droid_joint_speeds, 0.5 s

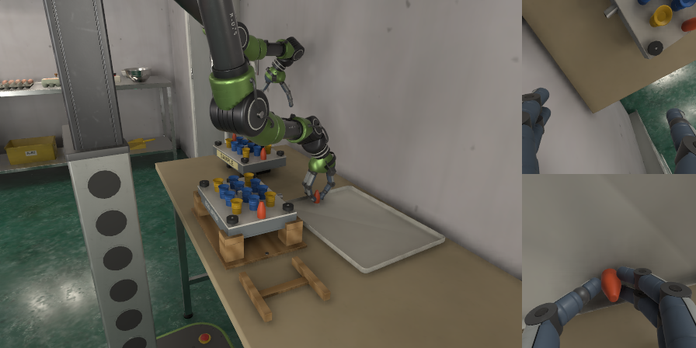R joints -26 9 68 -27 -49 -131, 518 -44 28, -7 2 -100, -98 18 7, 16, tips 0 -17 146, 12 17 147, -12 16 147. L joints 16 48 41 -35 -110 -62, 648 450 240, 0 0 -100, -77 64 1, 126, tips 0 75 145, 12 -74 147, -12 -74 147. Torso joints 843. Base. Camera -156 -851 535, 45 80 -38, 87 -49 1

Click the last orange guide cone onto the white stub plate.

[0.00, -0.06, 0.24, 0.06, -0.16, -0.10, 1.00, 0.000, 0.045, -0.025, 0.000, -0.031, -0.016, 0.000, -0.032, -0.015, 0.00, 0.00, 0.01, 0.00, 0.00, 0.00, 0.00, 0.000, 0.000, 0.000, 0.000, 0.000, 0.000, 0.000, 0.000, 0.000, 0.000, 0.000, 0.000, 0.000]
